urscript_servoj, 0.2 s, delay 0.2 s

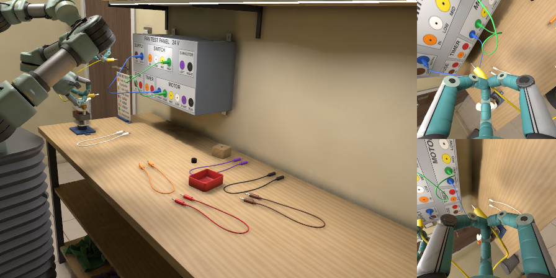R joints 127 11 -100 133 -148 109 116, 449 0 238, 81 5 -59, -54 47 -70, 1, tips 0 -7 129, 9 4 132, -9 4 132. L joints 136 24 -110 87 -96 78 -89, 591 72 362, 58 -19 -79, -55 -81 -21, 0, tips 0 10 133, 4 -2 130, -8 -6 133. Torso joints 240. Base. Camera -282 -1216 533, 73 60 -31, 65 -76 5
servoj([2.2171, 0.1854, -1.7396, 2.3171, -2.5767, 1.9044, 2.0225]) # right
rq_move(253) # right
set_thumb([0.000, -0.007, 0.129]) # right
set_index([0.009, 0.004, 0.132]) # right
set_middle([-0.009, 0.004, 0.132]) # right
servoj([2.3778, 0.4223, -1.9155, 1.5142, -1.6668, 1.3584, -1.5498]) # left
rq_move(254) # left
set_thumb([0.000, 0.010, 0.133]) # left
set_index([0.004, -0.002, 0.130]) # left
set_middle([-0.008, -0.006, 0.133]) # left
set_torso([0.240])
set_base([0.000, 0.000, 0.0000])

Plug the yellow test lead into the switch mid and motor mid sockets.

servoj([2.2213, 0.1903, -1.7363, 2.3294, -2.5763, 1.9089, 2.0278]) # right
rq_move(255) # right
set_thumb([0.000, -0.002, 0.126]) # right
set_index([-0.004, -0.002, 0.122]) # right
set_middle([0.005, -0.002, 0.121]) # right
servoj([2.3815, 0.4182, -1.9122, 1.5147, -1.6637, 1.3617, -1.5538]) # left
rq_move(255) # left
set_thumb([0.000, 0.002, 0.127]) # left
set_index([-0.002, 0.002, 0.126]) # left
set_middle([0.001, 0.001, 0.126]) # left
set_base([0.061, 0.078, -0.1420])
